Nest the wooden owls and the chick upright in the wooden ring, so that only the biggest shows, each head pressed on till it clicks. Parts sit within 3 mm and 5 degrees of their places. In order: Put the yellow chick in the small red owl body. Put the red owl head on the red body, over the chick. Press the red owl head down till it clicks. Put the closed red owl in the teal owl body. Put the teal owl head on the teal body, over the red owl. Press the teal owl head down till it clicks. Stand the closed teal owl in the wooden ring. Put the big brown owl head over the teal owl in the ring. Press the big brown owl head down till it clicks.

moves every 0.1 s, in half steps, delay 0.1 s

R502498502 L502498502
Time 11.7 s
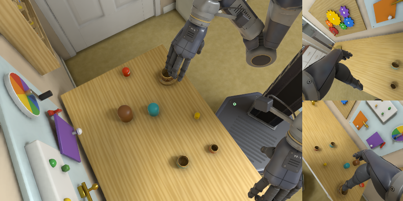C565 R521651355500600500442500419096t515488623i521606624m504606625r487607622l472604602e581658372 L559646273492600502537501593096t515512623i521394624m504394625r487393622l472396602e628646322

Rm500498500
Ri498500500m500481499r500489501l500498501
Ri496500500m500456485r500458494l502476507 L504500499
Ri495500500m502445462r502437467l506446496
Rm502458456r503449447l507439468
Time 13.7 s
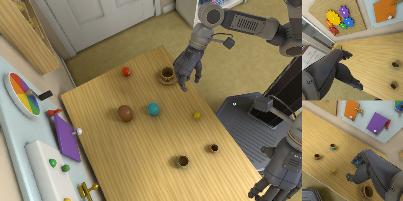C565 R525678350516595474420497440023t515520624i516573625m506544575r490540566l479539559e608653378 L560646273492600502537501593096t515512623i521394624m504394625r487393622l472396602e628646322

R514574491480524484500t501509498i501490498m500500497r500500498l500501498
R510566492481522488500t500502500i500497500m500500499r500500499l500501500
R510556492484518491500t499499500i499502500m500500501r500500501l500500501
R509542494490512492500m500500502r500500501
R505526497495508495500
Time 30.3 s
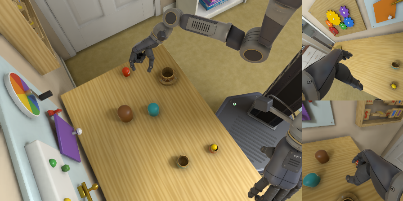C565 R476697383491584446401500516030t515515624i515578625m507543574r490540566l479539560e579658376 L559646273492600502537501593096t515512623i521394624m504394625r487393622l472396602e628646322

R444506570500512500500e444488543
R454504560502512500500
R468504542502510500500
R481502525500506502500
R492500512
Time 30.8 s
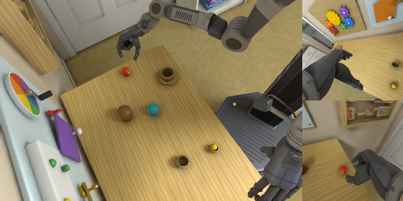C565 R462700399486584447404501526030t515515624i515578625m507543574r490540566l479539560e565655386 L559646273492600502537501593096t515512623i521394624m504394625r487393622l472396602e628646322

hold
hold
hold
R501502496
R500508490
R500518480
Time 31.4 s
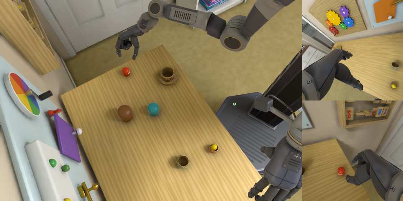C565 R461700399485584447404500527030t515515624i515578625m507543574r490540566l479539560e564654387 L559646273492600502537501593096t515512623i521394624m504394625r487393622l472396602e628646322

R496526474
R496530472
R496528474
R497526476502502500500
R498524480t500504500i500496500
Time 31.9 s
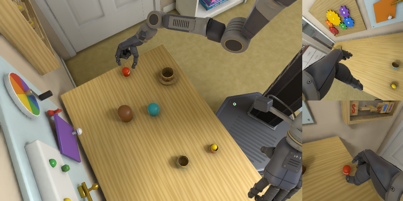C565 R460708392485584447404500527030t515515624i515578625m507543574r490540566l479539560e564655385 L559646273492600502537501593096t515512623i521394624m504394625r487393622l472396602e628646322

R498518484500500500500t500505500i500495500
R500512490t500505500
R501506494t500504500i500496500
Rt500504500i500496500
R502498500t500504500i500496500
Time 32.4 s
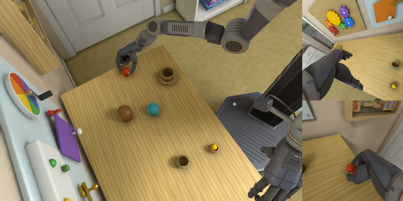C565 R459712389485584448404500527022t515521624i515572625m507543574r490540566l479539560e564655384 L559646273492600502537501593096t515512623i521394624m504394625r487393622l472396602e628646322

Rt500504500i500496500
Rt500504500i500496500
Rt500499500i499500500
Rt500504499i500496499m500500499l500500499
Rt501508498i501492498m500500497r500500498l500500497
R502496500t501511498i502490498r500500497l501500497
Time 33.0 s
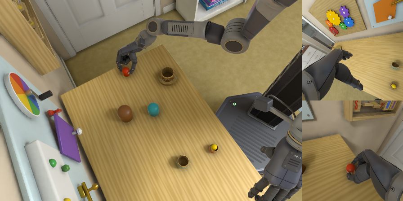C565 R459712389485584448404500527017t515524624i515569625m507543574r490540566l479539559e563655384 L559646273492600502537501593096t515512623i521394624m504394625r487393622l472396602e628646322

R502488500500498500500t501509498i502492498m500500497r500500497
R504476499500496500500i501492498m500500497r500500497l501501497
R504456499500494500500t500507499m500500497r500500497
R506446499500490500500i500493499m500500497r500500497
R509454494500490500500m500500497r500500497l500500498
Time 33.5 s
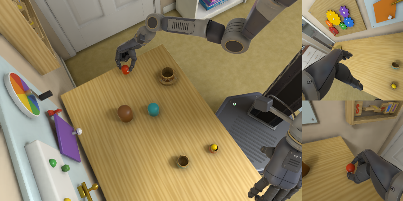C565 R459706389487584447403500524016t515525624i515568625m507543569r490540561l479540555e564655384 L559646273492600502537501593096t515512623i521394624m504394625r487393622l472396602e628646322

R516468488498492500500m500500497l500500498
R526482478498492500500m500500497r500501498
R538490467500490500500
R553494453500488500500t501506499m500501498l500501499
R567496442500486500500r499501499
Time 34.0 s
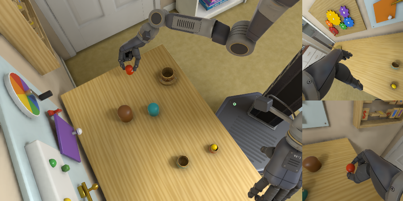C565 R466699383492584446401500515016t515525624i515569625m507543565r491541558l479540553e568656382 L559646273492600502537501593096t515512623i521394624m504394625r487393622l472396602e628646322

R573496434500482500500
R577494431498482500500r499502499
R576496430498482500500i501494499
R576496430500482500500
R577496431500480500500
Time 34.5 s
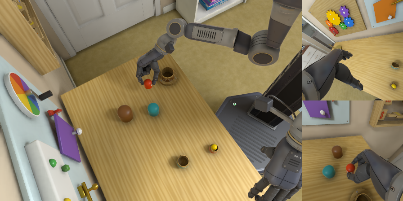C565 R487699364500584446400500499017t515525624i515568625m507544564r490542557l478541552e585658374 L560646273492600502536501593096t515512623i521394624m504394625r487393622l472396602e628646322

R577498431498480500500
R577498431498482500500e559486470
R576498430500482500500
R576500430500484500500
R579502431498484498500
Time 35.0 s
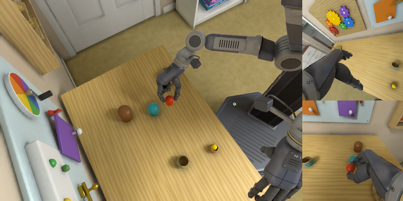C565 R508698345509584447402500482017t515525624i515568625m507544564r490543557l478541552e602654366 L559646273492600502536501593096t515512623i521394624m504394625r487393622l472396602e628646322

R577500431498484498500
R577500431500484500500e556472485
R577502431500482500500e555470488
R573502432500484500500e548472495
R566504440498486500500e541474499
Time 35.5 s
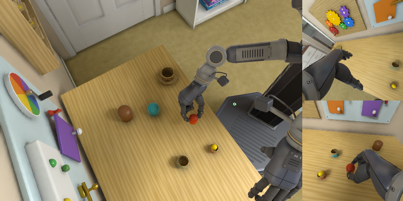C565 R529699326518584449406500467017t515525624i515568625m507544564r490543557l478541552e619647362 L560646273492600502537501593096t515512623i521394624m504394625r487393622l472396602e628646322

R556502450498488500500e533478501
R542502466500490500500e521486501
R526500478500494500500
R512500491
hold
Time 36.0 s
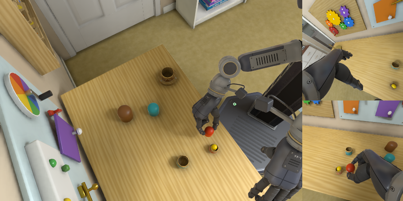C565 R541700316522584450409500459017t515525624i515568625m507544564r490543557l478541552e627642362 L560646273492600502537501593096t515512623i521394624m504394625r487393622l472396602e627646322

hold
hold
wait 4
R503500493
R507500484
R514498472
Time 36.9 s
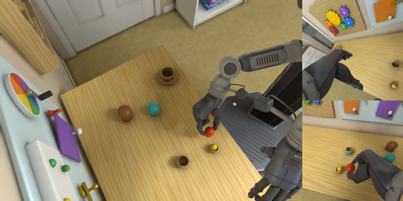C565 R541700316522584450409500459017t515525624i515568625m507544564r490543557l478541552e627642362 L560646273492600502537501593096t515512623i521394624m504394625r487393622l472396602e627646322

R520498461
R519502459t499506498m500500501
R518506463
R513514475
R507520486
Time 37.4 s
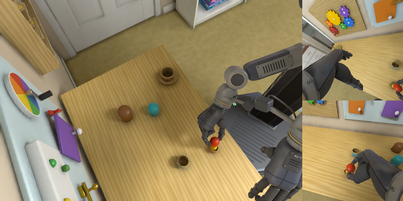C565 R545701306522584450409500459016t514525624i515569625m507544564r490543557l478541552e630640362 L560646273492600502537501593096t515512623i521394624m504394625r487393622l472396602e627646322

R503518495
R502514500t501505500i501495499
R502510502t500502500i500498500
Rt500499500i500501500
Rt500498500i500502500
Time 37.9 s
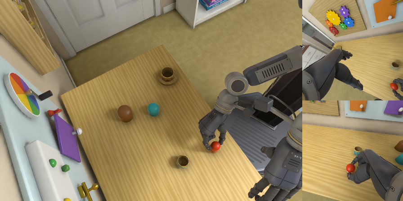C565 R546705304522584450409500459017t514524624i515569626m507544565r490543557l478541552e629641362 L560646273492600502537501593096t515512623i521394624m504394625r487393622l472396602e627646322

Rt500496500i500503500
Rt500496500i500504500
Rt501494500i500507500m500499504r500500503l500499503
Rt501495500m500500506r500500504
Rm500499507r500500504
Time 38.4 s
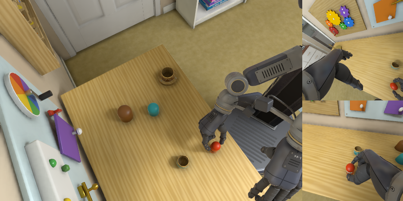C565 R546705304522584450409500459024t514520624i515574626m507544565r490543558l478541552e629641362 L560646273492600502537501593096t515512623i521394624m504394625r487393622l472396602e627646322

Rm500500505r501497504l501498503
R502498500500498500500m500500504r500498504l501498503
R502496500500496502500t500499500l501499503
R502490500499494504500r500500502e500500500
R507486496498490509500r500500502l500500501e503498505
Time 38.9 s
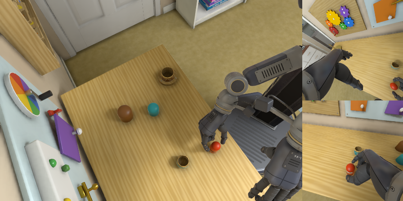C565 R546705304523584450409499458029t515516624i515578626m507544574r490540564l479538558e628641363 L560646273492600502537501593096t515512623i521394624m504394625r487393622l472396602e627646322

R515484493496484511500l500500501e505496505
R520488489495480515500e507494503
R525494484494478520500l500501501e507494503
R531498481494474520500e507496503
R531500481494476520500e506496501
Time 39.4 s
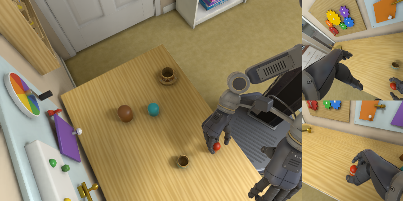C565 R550702301520585451418487445030t515516624i515578626m507544574r490540566l479539559e630640364 L560646273492600502536501593096t515512623i521394624m504394625r487393622l472396602e628645322

R525500484495480515500e504498499
R518502488496484511500
R511510493497492507500e497502503
R509516496e498500498
R506518499500500500500e496504499
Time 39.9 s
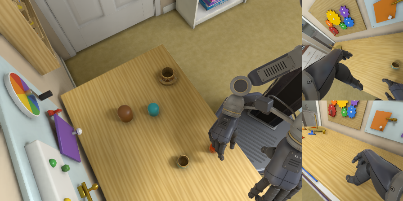C565 R556703297517585451431475433030t515516624i515578626m507544574r490540566l478539560e631639364 L560646273492600502536501593096t515512623i521394624m504394625r487393622l472396602e627646322

R504520501e494506501
R507526503504498499500
R511536504
R509534504503500495500
R512540506505500493500
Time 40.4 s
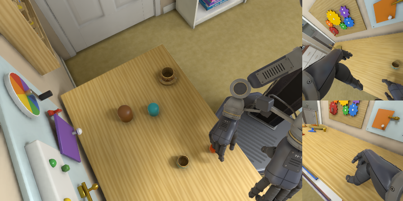C565 R556707297516586452432474432030t515516624i515578626m507544574r490541565l478539560e630640365 L560646273492600502537501593096t515512623i521394624m504394625r487393622l472396602e628645322

R512540506
hold
Rr501498501
hold
R509536502r502497501
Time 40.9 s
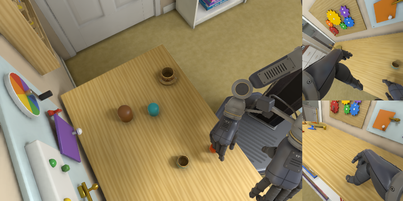C565 R557708297513588454433474430030t515516624i515578626m507544574r489542565l478539560e630640365 L560646273492600502536501593096t515512623i521394624m504394625r487393622l472396602e628646322

R506528501495502487500
R504518501r502497502
R502508500493502489500r501496502
R500496498r501497502
R500486498495502489500e496500491
R498476500497500488500r500499502e497498486
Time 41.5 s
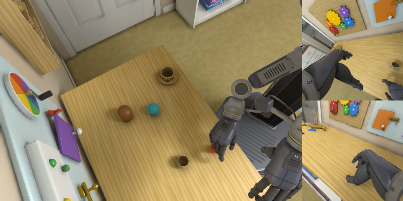C565 R556707297515587453432475431030t515516624i515578626m507544574r491538567l478539560e630640365 L560646273492600502537501593096t515512623i521394624m504394625r487393622l472396602e627646322

R493466506501500487500r499502499
R486466509505500487500
R475476518507500484500
R465488526508500482500
R456496534508498480500
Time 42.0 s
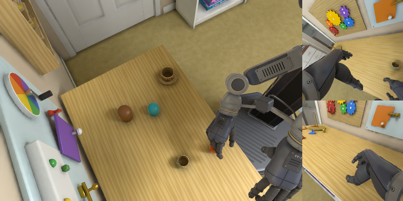C565 R553700299526586455429485431030t515516624i515578626m507544574r490540566l478539560e628641362 L560646273492600502537501593096t515512623i521394624m504394625r487393622l472396602e627646322

R453500537508498482500
R463500529507500486500e453528502
R479500517505500493500
R494500508502500498500
hold
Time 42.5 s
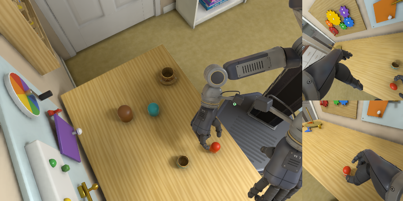C565 R543700306538584461429500430030t515516624i515578626m507544574r490540566l478539560e615649363 L559646273492600502537501593096t515512623i521394624m504394625r487393622l472396602e627646322

hold
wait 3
R502498500
R502498498
hold
hold
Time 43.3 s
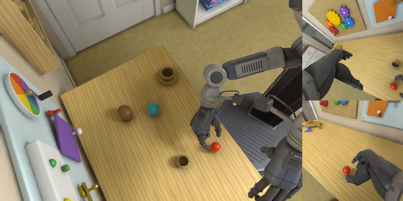C565 R543699306538584461429500430030t515516624i515578626m507544574r490540566l478539560e615649363 L560646273492600502537501593096t515512623i521394624m504394625r487393622l472396602e627646322

R502500502
R506506499
R509514494
R512522491498500500500
R516528488t501504500i500495500
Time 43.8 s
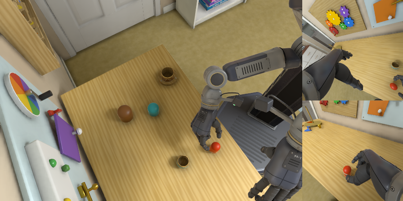C565 R544702305538584461429500430030t515516624i515578626m507544574r490540566l478539560e615649363 L560646273492600502537501593096t515512623i521394624m504394625r487393622l472396602e627646322

R514524491t500505500
R511516493i500494500
R505510497t500504500i500494500
Rt500503500i500494500
R502500500t500503500i500494500
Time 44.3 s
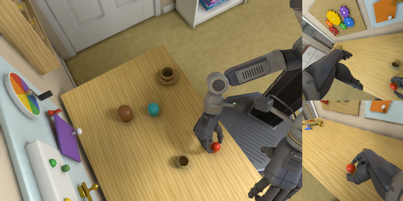C565 R546707303538584461429500430021t515521624i515570626m507544574r490540566l478539560e616649363 L560646273492600502537501593096t515512623i521394624m504394625r487393622l472396602e627646322

Rt500504500i500494500
Rt500501500i500497499
Rt501505499i501494498m500500499r500501499l500500499
Rt501510498i502490497m500500497r500500497l501500497
Rt501512497i501489497
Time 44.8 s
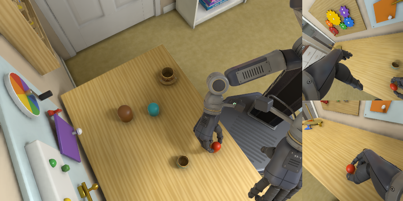C565 R546707303538584461429500430018t515522624i515566625m507544574r490540566l478539559e616649363 L560646273492600502537501593096t515512623i521394624m504394625r487393622l472396602e627646322

Rm500500497r500500497
Rt501512498i501489497m500500497r500500497l501500498
Rt501511498m500500497r500500497l500500498
R500496502m500500497r500500497l500500498
R500488502500502500500m500500497r500500497l500500498
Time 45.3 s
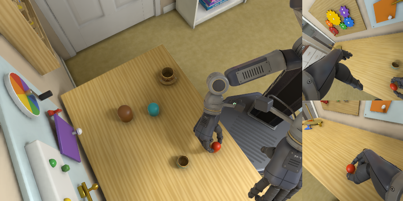C565 R546707303538584461429500430017t515523624i515566625m507544569r491540561l479539555e616649363 L560646273492600502537501593096t515512623i521394624m504394625r487393622l472396602e627646322

R502478502500506500500
R502460502500510500500m500500497r500501498l500501498
R500448502500512500500e521484485
R500454500500510500500m500500497r499501498l500501498e517486486
R496466501500508500500e508492490
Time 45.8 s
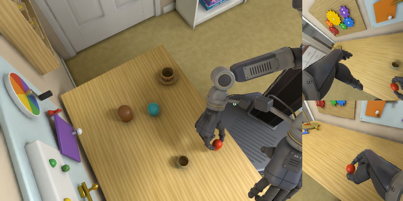C565 R546698303535584458423500436017t515523624i515566625m507544565r491540558l479540552e620646361 L560646273492600502537501593096t515512623i521394624m504394625r487393622l472396602e627646322

R484482502500506500500
R470494503500508500500m500501499r500502499l500501499
R446498506500512500500
R428496506500516500500
R413498507500520500500
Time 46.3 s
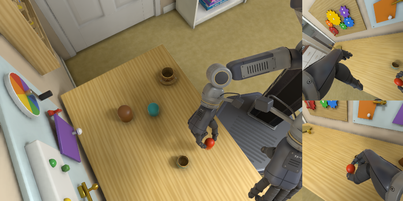C565 R536694304531584455418500443017t515523624i515566625m507545562r490542556l478542551e617648361 L560646273492600502537501593096t515512623i521394624m504394625r487393622l472396602e628646322

R407498507500520500500e429532522
R415500507500518500500
R430502508500516500500
R452500505498512502500
R472498502498508502500e471508527
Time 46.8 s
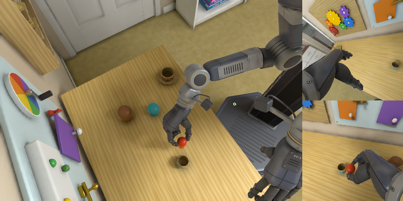C565 R514695305524584451410501457017t515523624i515566625m507545562r490542556l478542551e599656368 L559646273492600502537501593096t515512623i521394624m504394625r487393622l472396602e628646322

R490498500
R500498500
hold
hold
R505498495
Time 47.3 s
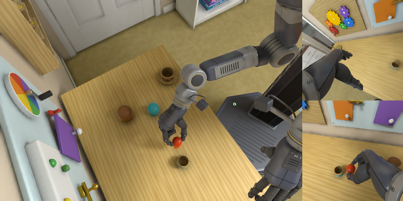C565 R511695305523584450409500459017t515523624i515566625m507545562r490542556l478542551e595657371 L560646273492600502537501593096t515512623i521394624m504394625r487393622l472396602e628646322

R507498486
R515498474
R518498463
R521498456
R521500456
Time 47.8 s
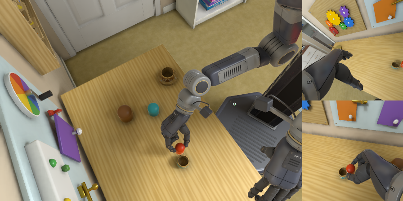C565 R514695298523584450409500459017t515523624i515566625m507545562r490542556l478542551e594657372 L559646273492600502537501593096t515512623i521394624m504394625r487393622l472396602e628646322

R517506465500500502500
R511514477
R509524486
R505530495t500511498r500501500
R502532500
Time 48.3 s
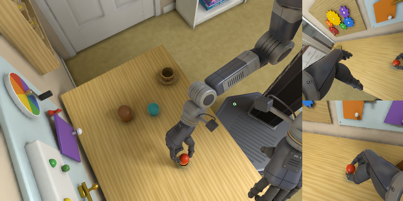C565 R517699291522584450409500459017t515523624i515566625m507545562r490542556l478542551e592657374 L559646273492600502537501593096t515512623i521394624m504394625r487393622l472396602e628646322

R500530502
R502522502
R502514502t500509498i501492498
R502506502t500503500i500497500
R502502502t500499500i500501500
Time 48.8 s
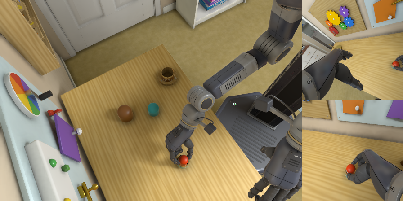C565 R517706291522584450409500459017t514523624i515566625m507545562r490543556l478542551e591657375 L559646273492600502537501593096t515512623i521394624m504394625r487393622l472396602e628646322

Rt500498500i500502500
Rt500497500i500503500
Rt500496500i500504500
Rt501496500i500507500m500499505r500498503l500498504
Rt501498500m500499506r500497504l500499503
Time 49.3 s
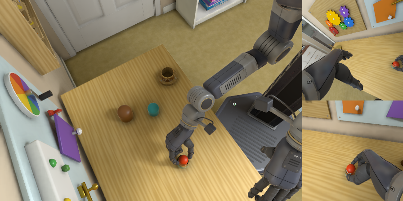C565 R517706291522584450409500459024t514519624i515571626m507545562r490543556l478542551e591657375 L559646273492600502537501593096t515512623i521394624m504394625r487393622l472396602e628646322

Rm499500507r500498506l501498506
Rm499500506
Rm500500505l500500503
Rm500499504r500500502l500500502
Rm500500502r500500502l500500502
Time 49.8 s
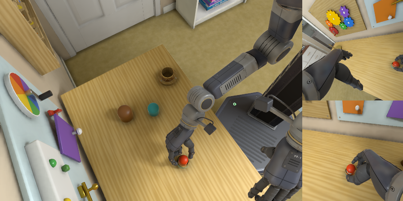C565 R517706291522584450409500459027t515518624i515576625m506544573r490540563l478540557e591657375 L559646273492600502537501593096t515512623i521394624m504394625r487393622l472396602e628646322

Rr500500502
Rr500500502
R502492502
R502482502
R502468502500502500500t500492500i500508500
R502454502500504500500
R501452506i500507500
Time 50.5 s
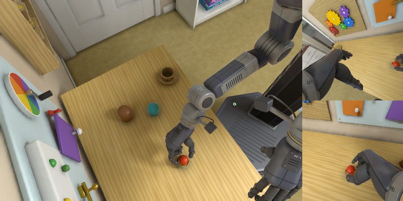C565 R517702291522584450408500460029t515516624i515577626m506544574r490540566l478539559e592657374 L559646273492600502537501593096t515512623i521394624m504394625r487393622l472396602e628646322

R500464510500502500500
R496478517502502500500
R488490529502502500500
R480496548500504500500e515496484
R472496566500504500500e516496480
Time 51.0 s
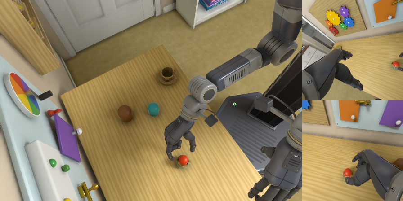C565 R515694295521584450407500462039t515510624i515584626m506544574r490540566l478539559e594657373 L560646273492600502537501593096t515512623i521394624m504394625r487393622l472396602e628646322

R467496579500506500500e505498487
R462498586500506500500e495500495
R461500589500506500500
R461500591500506500500
R461502591502506500500
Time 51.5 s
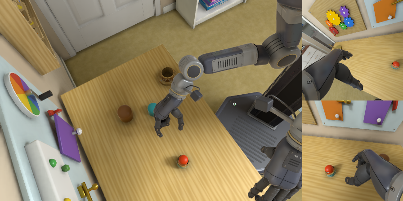C565 R505694316518584449406500467039t515510624i515584626m506544574r490540566l478539559e595656370 L560646273492600502537501593096t515512623i521394624m504394625r487393622l472396602e628645322

R461502591502506502500
R461504591500506502500
R462508588500506500500
R465508582
R469506571500504500500
